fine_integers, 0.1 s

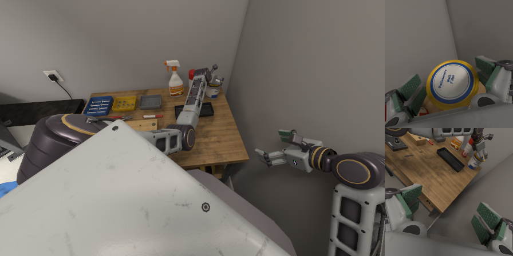R 464 -17 253, 31 67 -68, 95 -28 15, 112. L 843 458 138, 82 10 -56, 12 -99 -1, 111. Camera 85 47 699, 47 38 -80, 62 -78 0
46375,-1686,25266,-20228,-16198,-10113,11191,84321,45834,13838,-27146,-1559,-14414,11068

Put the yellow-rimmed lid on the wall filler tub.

46397,-1683,25260,-20222,-16198,-10129,11194,84304,45907,13231,-27147,-1559,-14412,10700
